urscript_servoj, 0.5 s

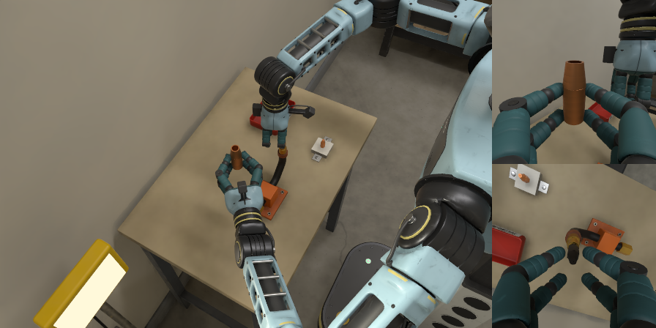R joints 87 13 -98 83 -92 81 138, 473 1 988, -1 0 -100, -38 93 0, 19, tips 19 -17 131, 19 18 131, -19 17 131, -19 -17 131. L joints 29 69 -64 112 -139 -23 -73, 499 141 1048, 64 -77 0, -77 -64 0, 19, tips 18 18 130, 19 -17 130, -19 -18 130, -19 18 130. Torso joints 786. Base. Camera 162 584 1904, 31 -44 -84, -86 -50 -6
servoj([1.5201, 0.2350, -1.7049, 1.4532, -1.6004, 1.4209, 2.4095]) # right
rq_move(212) # right
set_thumb([0.019, -0.017, 0.131]) # right
set_index([0.019, 0.018, 0.131]) # right
set_middle([-0.019, 0.017, 0.131]) # right
set_ring([-0.019, -0.017, 0.131]) # right
servoj([0.5008, 1.2097, -1.1095, 1.9515, -2.4297, -0.3969, -1.2778]) # left
rq_move(212) # left
set_thumb([0.018, 0.018, 0.130]) # left
set_index([0.019, -0.017, 0.130]) # left
set_middle([-0.019, -0.018, 0.130]) # left
set_ring([-0.019, 0.018, 0.130]) # left
set_torso([0.786])
set_base([0.000, 0.000, 0.0000])

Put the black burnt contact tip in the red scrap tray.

servoj([1.5198, 0.2361, -1.7051, 1.4522, -1.5999, 1.4225, 2.4255]) # right
rq_move(232) # right
set_thumb([0.019, -0.013, 0.131]) # right
set_index([0.019, 0.013, 0.131]) # right
set_middle([-0.019, 0.012, 0.131]) # right
set_ring([-0.019, -0.013, 0.131]) # right
rq_move(245) # left
set_thumb([0.019, -0.007, 0.119]) # left
set_index([0.018, 0.024, 0.102]) # left
set_middle([-0.020, 0.023, 0.100]) # left
set_ring([-0.020, -0.023, 0.104]) # left
